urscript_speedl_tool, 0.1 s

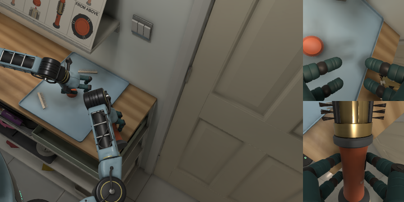R -7 1097 627, 26 96 9, 89 -28 36, 34, tips 18 -25 130, 19 25 130, -19 24 130, -19 -24 130. L -140 1109 811, 47 84 27, 88 -46 -10, 31, tips 19 23 109, 19 -24 109, -19 -23 109, -19 24 109. Base. Camera 1213, 11 81 57, 99 -13 0

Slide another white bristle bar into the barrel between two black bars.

speedl(in_tool([0.000, 0.000, 0.000, 0.00, 0.00, 0.00]), a=5) # right
rq_move(211) # right
set_thumb([0.000, 0.000, 0.000]) # right
set_index([0.000, 0.000, 0.000]) # right
set_middle([0.000, 0.000, 0.000]) # right
set_ring([0.000, 0.000, 0.000]) # right
speedl(in_tool([-0.073, -0.115, -0.009, 0.18, -0.29, 1.68]), a=5) # left
rq_move(184) # left
set_thumb([0.000, 0.000, 0.000]) # left
set_index([0.000, 0.000, 0.000]) # left
set_middle([0.000, 0.000, 0.000]) # left
set_ring([0.000, 0.000, 0.000]) # left
set_base([0.000, 0.000, 0.00])
